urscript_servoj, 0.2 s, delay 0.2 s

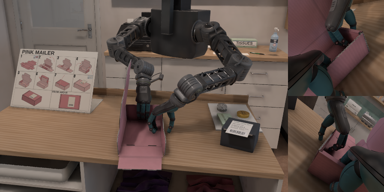R joints 75 -9 -91 62 49 -52 45, 569 239 22, 5 4 -100, 79 61 7, 7, tips 13 30 124, 21 51 124, 4 52 122, -12 54 119. L joints 55 53 -53 69 100 -70 -61, 611 362 17, 0 0 -100, -43 90 0, 41, tips 15 -19 124, 21 -74 125, 4 -76 125, -13 -75 122. Torso joints 321. Base. Camera 1467 997 547, -71 -61 -34, -65 76 0
servoj([1.3111, -0.1556, -1.5927, 1.0761, 0.8592, -0.9032, 0.7789]) # right
rq_move(237) # right
set_thumb([0.013, 0.030, 0.124]) # right
set_index([0.021, 0.051, 0.124]) # right
set_middle([0.004, 0.052, 0.122]) # right
set_ring([-0.012, 0.054, 0.119]) # right
servoj([0.9565, 0.9183, -0.9220, 1.2056, 1.7399, -1.2180, -1.0604]) # left
rq_move(146) # left
set_thumb([0.015, -0.019, 0.124]) # left
set_index([0.021, -0.074, 0.125]) # left
set_middle([0.004, -0.076, 0.125]) # left
set_ring([-0.013, -0.075, 0.122]) # left
set_torso([0.321])
set_base([0.000, 0.000, 0.0000])

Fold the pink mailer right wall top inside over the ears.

servoj([1.3304, -0.1396, -1.5751, 1.1120, 0.8672, -0.9321, 0.7791]) # right
rq_move(152) # right
set_thumb([0.015, 0.018, 0.124]) # right
set_index([0.021, 0.072, 0.125]) # right
set_middle([0.004, 0.070, 0.124]) # right
set_ring([-0.012, 0.070, 0.122]) # right
servoj([0.9470, 0.9110, -0.9417, 1.2081, 1.7150, -1.2077, -1.0461]) # left
rq_move(124) # left
set_index([0.020, -0.087, 0.126]) # left
set_middle([0.004, -0.080, 0.127]) # left
set_base([0.000, 0.000, -0.0004])
